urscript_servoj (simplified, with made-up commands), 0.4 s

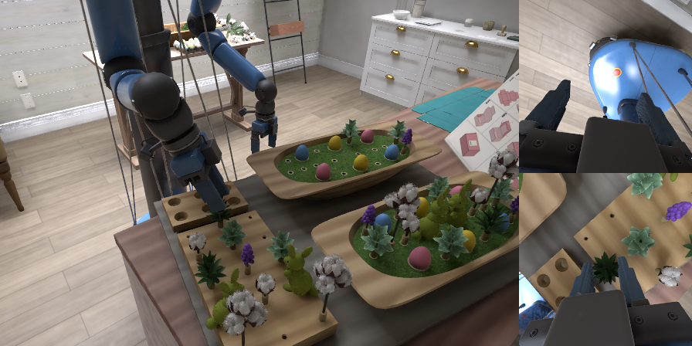R joints 26 -3 111 21 -94 -54, 458 -310 915, 35 22 -91, 53 -85 0, 35. L joints 2 -29 92 0 -62 -2, 198 220 682, 0 0 -100, 0 -100 0, 94. Torso joints 755. Base. Camera 826 -700 1339, -47 68 -57, 81 59 2
right: servoj([0.4506, -0.0517, 1.9361, 0.3648, -1.6407, -0.9404])
right: rq_move(161)
left: servoj([0.0391, -0.5142, 1.6015, 0.0004, -1.0885, -0.0392])
left: rq_move(0)
set_torso([0.755])
set_base([0.000, 0.000, 0.0000])

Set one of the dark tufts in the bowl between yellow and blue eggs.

right: servoj([0.4508, -0.0512, 1.9345, 0.3650, -1.6401, -0.9411])
right: rq_move(174)
set_base([0.000, 0.000, 0.0001])
